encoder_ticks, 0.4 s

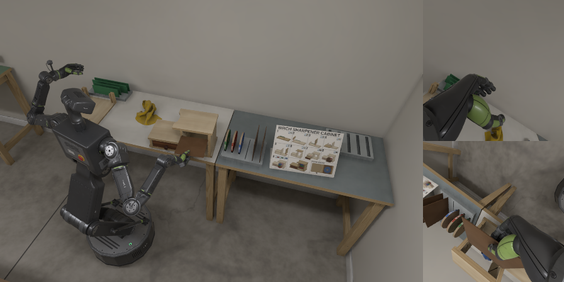R joints -44 40 63 135 -116 64 -10, 343 -491 202, 100 4 -1, 0 -21 -98, 0, tips 12 38 124, 19 52 125, 3 49 124, -12 47 118, -27 48 109. L joints -7 69 62 123 83 -69 90, 398 407 460, 67 -69 -26, -72 -70 -2, 60, tips 15 -10 124, 21 -85 126, 4 -84 126, -13 -85 122, -28 -87 109. Torso joints 460. Base. Camera -617 -1210 1528, 60 35 -71, 52 -86 1
1546,2502,2763,3588,729,2774,1939,0,12,38,124,19,52,125,3,49,124,-12,47,118,-27,48,109,1963,2831,2756,3443,2995,1259,3072,60,15,-10,124,21,-85,126,4,-84,126,-13,-85,122,-28,-87,109,460,0,0,2048

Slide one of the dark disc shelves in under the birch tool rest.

1551,2406,2702,3556,746,2638,1842,0,20,73,106,20,38,118,5,38,117,-12,46,118,-27,48,109,1963,2832,2756,3443,2995,1259,3072,60,15,-10,124,21,-85,126,4,-85,126,-13,-85,122,-28,-87,109,460,0,0,2048
